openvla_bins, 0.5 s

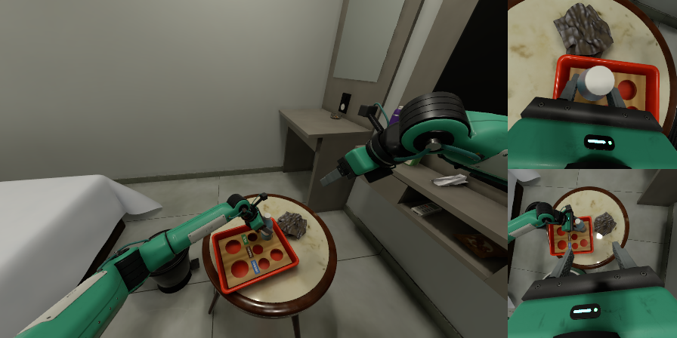R 219 22 439, -24 43 87, 90 -23 36, 76. L 61 259 761, 58 59 56, 29 50 -82, 51. Base. Head 0 32. Camera 1183, 0 -85 -53

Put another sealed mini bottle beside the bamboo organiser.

128 128 128 128 128 128 176 123 126 125 128 128 128 151 128 128 128 128 128
